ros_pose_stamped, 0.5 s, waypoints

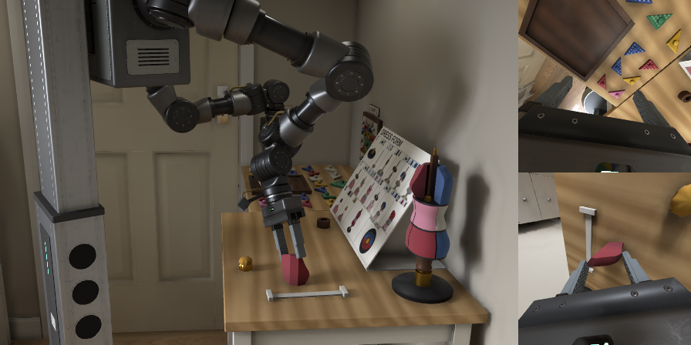R 266 -391 62, -3 -47 -88, 5 88 -47, 62. L 571 135 141, 0 0 -100, 0 -100 0, 110. Base. Camera -397 -1294 556, 52 81 -26, 84 -53 1
right_pose: {position: {x: 0.2659, y: -0.3913, z: 0.0625}, orientation: {x: -0.026, y: -0.970, z: 0.243, w: 0.008}}
right_gripper: {position: 0.0616}
left_pose: {position: {x: 0.5707, y: 0.1346, z: 0.1414}, orientation: {x: 1.000, y: 0.000, z: 0.000, w: 0.001}}
left_gripper: {position: 0.1100}
base: {forward: 0.0000, left: 0.0000, turn_left: 0.000}

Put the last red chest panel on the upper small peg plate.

right_pose: {position: {x: 0.2810, y: -0.4147, z: 0.1324}, orientation: {x: -0.231, y: -0.955, z: 0.185, w: -0.020}}
right_gripper: {position: 0.0579}
left_pose: {position: {x: 0.5707, y: 0.1344, z: 0.1414}, orientation: {x: 1.000, y: 0.000, z: 0.000, w: 0.001}}
base: {forward: 0.0000, left: -0.0001, turn_left: 0.000}
